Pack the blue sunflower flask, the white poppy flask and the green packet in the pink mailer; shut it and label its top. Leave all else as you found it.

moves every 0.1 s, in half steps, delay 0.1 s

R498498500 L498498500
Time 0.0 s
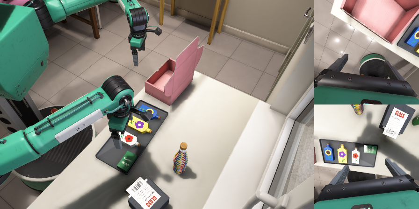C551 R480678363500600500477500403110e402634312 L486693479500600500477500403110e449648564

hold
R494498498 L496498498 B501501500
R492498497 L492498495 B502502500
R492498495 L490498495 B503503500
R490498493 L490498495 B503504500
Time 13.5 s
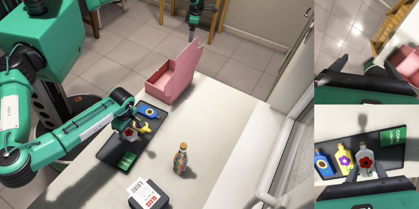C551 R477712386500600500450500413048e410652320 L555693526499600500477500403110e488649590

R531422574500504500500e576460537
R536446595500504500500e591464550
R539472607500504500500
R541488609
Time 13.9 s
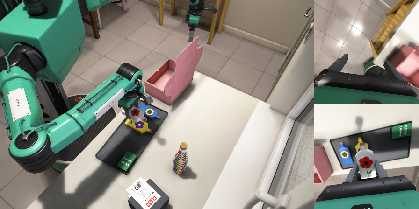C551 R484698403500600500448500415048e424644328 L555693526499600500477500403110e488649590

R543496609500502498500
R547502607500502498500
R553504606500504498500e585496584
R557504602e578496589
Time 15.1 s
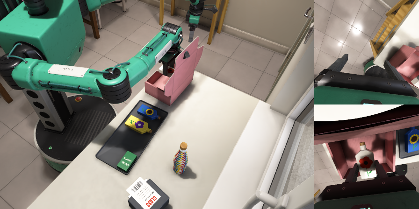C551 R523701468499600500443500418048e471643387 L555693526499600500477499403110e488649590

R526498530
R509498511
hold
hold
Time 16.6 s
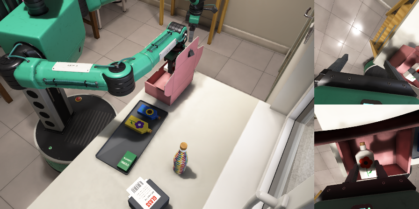C551 R528706474500600500442500418048e474647397 L555693526499600500477499403110e488649590

R496566498e502534504
R496550498
R498532498
R498524500
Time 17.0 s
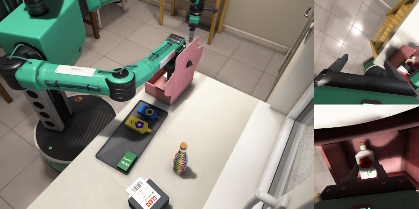C551 R528721474500600500442500419048e474654398 L555693526499600500477499403110e488649590

R498512498
hold
hold
hold
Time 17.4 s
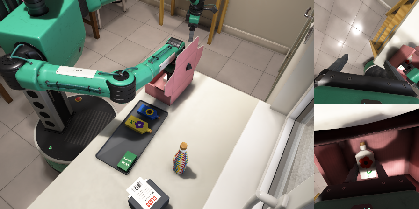C551 R528724474500600500442500419048e474656398 L555693526499600500477499403110e488649590

R498500500500500500511
hold
hold
hold
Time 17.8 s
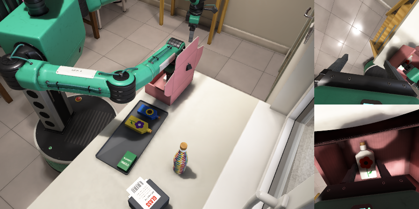C551 R528725474500600500442500419059e474657398 L555693526499600500477499403110e488649590

R496484498
R498462498
R498432498
R498406498e498450500
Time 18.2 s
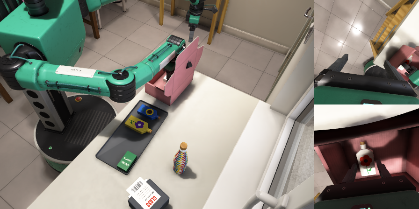C551 R528717474500600500442500419059e474653398 L555693526499600500477499403110e488649590

R487400481500498500500e493442482
R471414452500496500500
R455446423500494500500
R444480402500494500500
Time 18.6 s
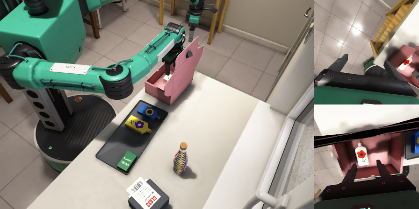C551 R523700465501600500444500417059e471643387 L555693526499600500477499403110e488649590

R439502394
R437508394500496502500e453502395
R437512396500496502500e445502396
R437516396500496502500e440508402
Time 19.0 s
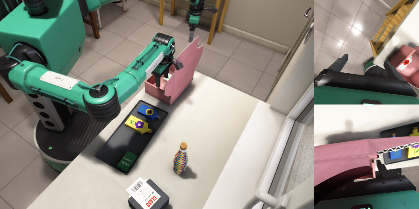C551 R512701445501600500447501415059e464643369 L555693526499600500477499403110e488649590

R441528398500494502500
R446540406
R455546425500496502500
R469544450
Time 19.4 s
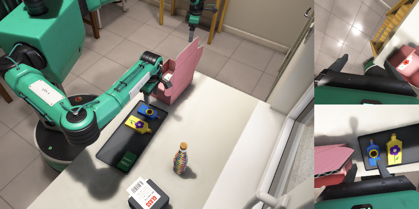C551 R500708425500600500449501414059e450646348 L555693526499600500477499403110e488649590

R482532475500498500500
R493514489
hold
hold
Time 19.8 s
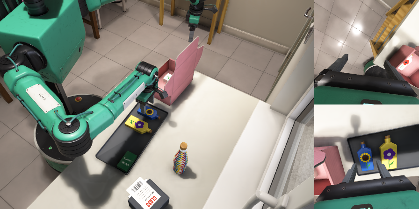C551 R497713419500600500450500413059e445650342 L555693526499600500477499403110e488649590

hold
hold
hold
R498498502
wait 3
R498516500500500500509
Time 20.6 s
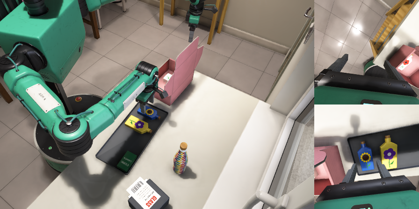C551 R497713420500600500450500413059e445650343 L555693526499600500477499403110e488649590

R498534500
R498540498e504516502
R498534498
R498530500
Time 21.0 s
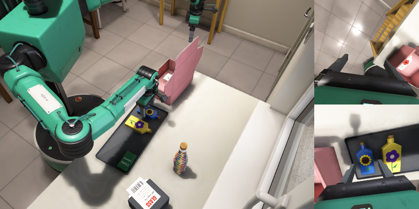C551 R498721420500600500450500413068e446653343 L555693526499600500477500403110e488648590

R498528500
R500514498
R498504498
hold
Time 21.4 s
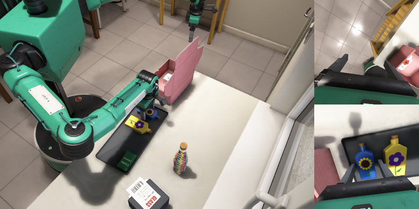C551 R498725420500600500450500413068e446655343 L555693526499600500477500403110e488648590

hold
R498498500500500500464
hold
hold
hold
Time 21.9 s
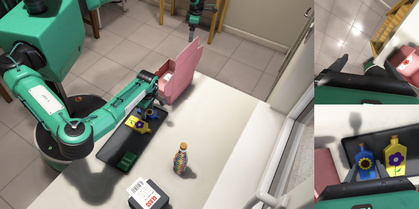C551 R497725420500600500450500413048e446655343 L555693526499600500477499403110e488648590

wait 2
R498494500
R498476500
R500452502
R505430510500502500500
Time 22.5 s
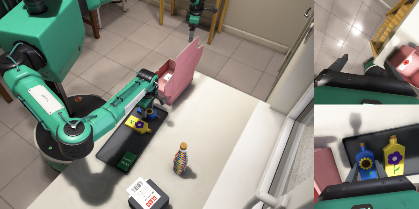C551 R497722420500600500450500413048e446654343 L555693526499600500477500403110e488648590

R510414523500504500500
R523410546500506500500e533458538
R535418571500506500500e552456564
R546446591500506500500e564470585
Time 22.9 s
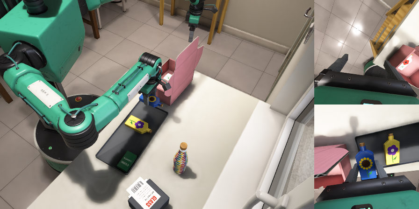C551 R502702429500600500447500415048e452644351 L555693526499600500477500403110e488648590

R553474602500506498500e568488597
R555494604500506498500e563502600
R550504598500506498500e555506600
R539508579500504498500e541506583
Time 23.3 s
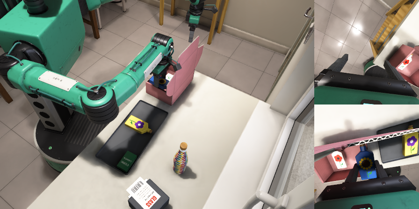C551 R514700451499600500443499418048e465643371 L555693526499600500477499403110e488648590

R526506554
R512502527500502498500
hold
hold
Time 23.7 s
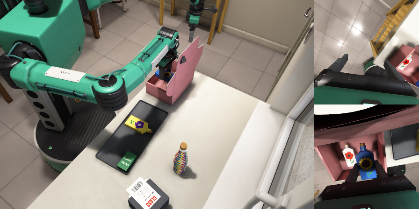C551 R518701459500600500442500419048e469643379 L555693526499600500477499403110e488648590

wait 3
R498498498
hold
hold
R498496498
hold
hold
R498522498
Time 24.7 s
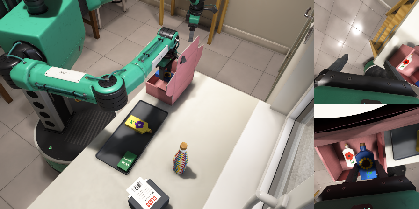C551 R518701459500600500442500418048e469643379 L555693526499600500477499403110e488648590

R500550498500498500500
R500572498
R498576500
R496566500e502536502
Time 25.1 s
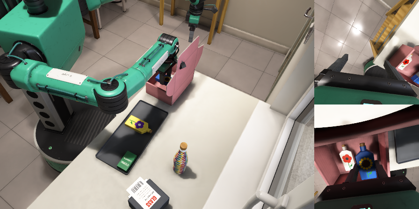C551 R518711458500600500443499418048e469649379 L555693526499600500477499403110e488648590

R496550498e502524504
R498534498e502520504
R496526500e500518502
R498512500e500512502
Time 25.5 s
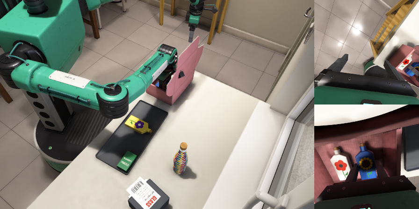C551 R518723458500600500443500418048e470655380 L555693526499600500477499403110e488648590

Re502502504
hold
hold
R498498498500500500500
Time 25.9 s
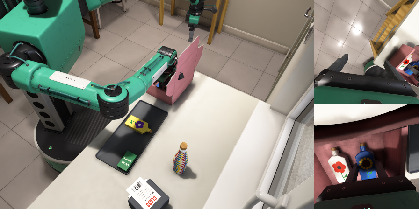C551 R518725459500600500443500418048e470656380 L555693526499600500477499403110e488649590

hold
hold
R498498500
R498498500500500500511
hold
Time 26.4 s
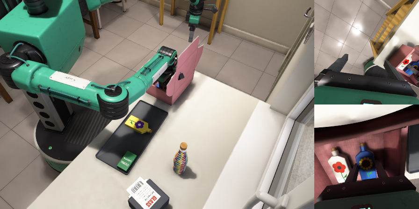C551 R518725458500600500443500418048e470656380 L555693526499600500477499403110e488648590

hold
hold
hold
R498478498
R498450498500500498500
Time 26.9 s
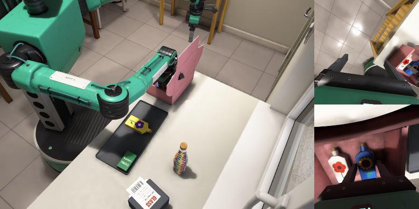C551 R518725459500600500443500418059e470656380 L555693526499600500477499403110e488648590

R498416498
R494394496e496448496
R474400470e482444467
R446428438500498500500
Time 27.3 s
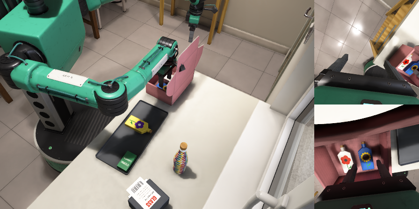C551 R518709458501600500443500418059e469648378 L555693526499600500477499403110e488648590

R430464413500496502500
R422490401500496502500
R425504395
R429508389500498500500e423504399
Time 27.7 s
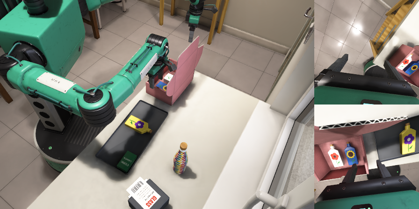C551 R503700439501600500445500417059e455643355 L555693526499600500477499403110e488648590

R440508384500498502500
R448510378500496502500
R458512375
R466512373500498502500e405512427
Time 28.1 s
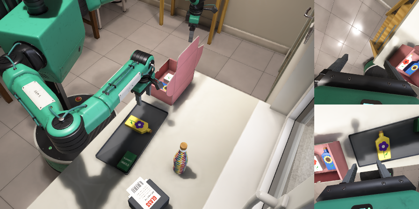C551 R492701417501600500446501416059e441644339 L555693526499600500477499403110e488648590

R470512374500498502500e402510435
R470510376500498500500e403512445
R470510376500498500500
R472512376
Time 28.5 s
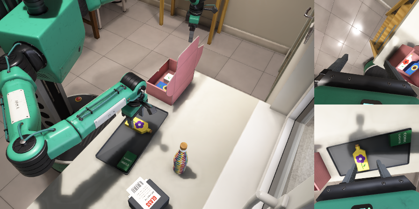C551 R485704387501600501448501415059e414647322 L555693526499600500477499403110e488648590

R472518380498498502500
R474524386498496500500
R478530412
R482534445e468506494
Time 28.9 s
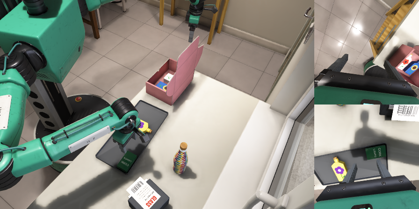C551 R480709362500600501450501414059e396652317 L555693526499600500477500403110e488648590

R490524475
R497508492
hold
hold
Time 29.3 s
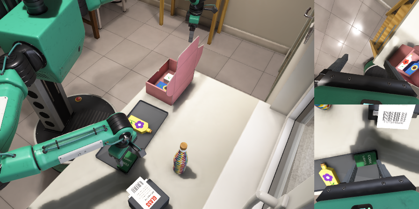C551 R478713357501600500450501414059e394652316 L555693526499600500477500403110e488648590

hold
hold
R500496504
R500496506
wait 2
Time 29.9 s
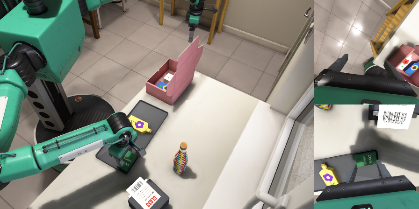C551 R478713357501600500450500414059e394652316 L555693526499600500477500403110e488648590

hold
R498498500500500500537
hold
hold
hold
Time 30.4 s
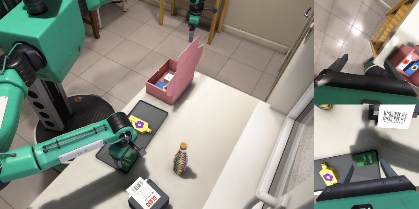C551 R478713357500600500450500414091e394652316 L555693526499600500477500403110e488648590

R500504502
R498520502
R498532500
R498534500
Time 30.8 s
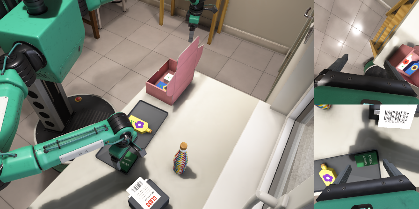C551 R478715357500600500450500414096e395652316 L555693526499600500477500403110e488648590

R500530500
R498526502
R498522502
hold
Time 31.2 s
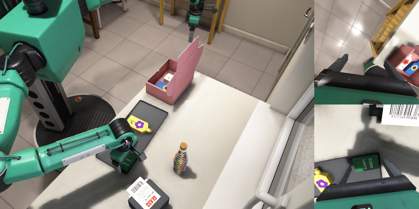C551 R478722357500600500450500414096e395655316 L555693526499600500477500403110e488648590

hold
R498498500
hold
hold
R498498502500500500497
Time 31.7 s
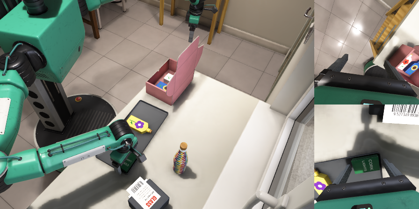C551 R478723357500600500450500414096e395655316 L555693526499600500477500403110e488648590

R498498502500500500496
hold
R500498500500498500497
hold
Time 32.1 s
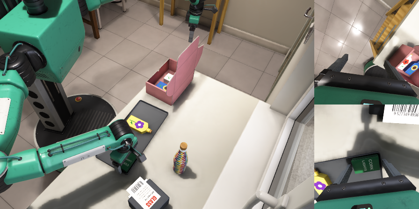C551 R478723357500600500450500413089e395655316 L555693526499600500477500403110e488648590

R498498500500500500497
hold
R498498502500500500497
hold
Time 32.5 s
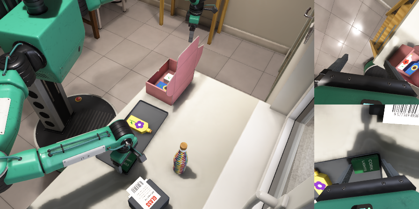C551 R478723357500600500450500413083e395655316 L555693526499600500477500403110e488648590

R500498500500500500497
hold
R498498502500500500497
R498498502
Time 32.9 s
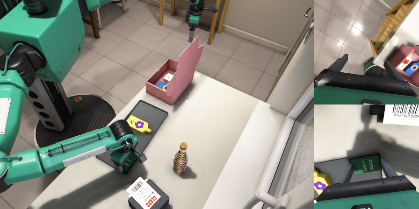C551 R479723357500600500450500413077e395655316 L555693526499600500477500403110e488648590

R498498500500500500497
hold
hold
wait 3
R498480502
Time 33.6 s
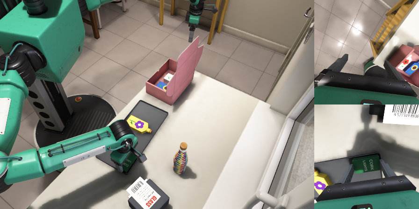C551 R478723357500600500450500413076e395655316 L555693526499600500477500403110e488648590

R500458502
R503436510
R507422520500502500500e516474503 Le502504496
R511416543
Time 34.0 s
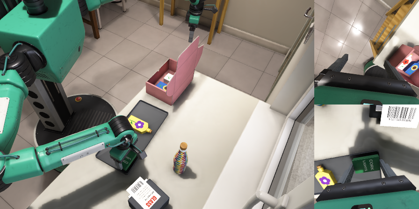C551 R479714358500600501450501413076e396651316 L555693526499600500477500403110e488649590

R517414569500502500500
R522434594500502500500
R523460608500504500500e584474530
R524482616
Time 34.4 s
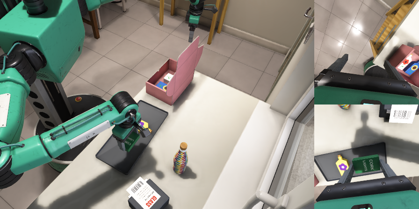C551 R483698374500600500448500414076e409646321 L555693526499600500477500403110e488649590

R522494618500502500500
R522500620
R522500620500502498500e596492557
R526500618e594490562
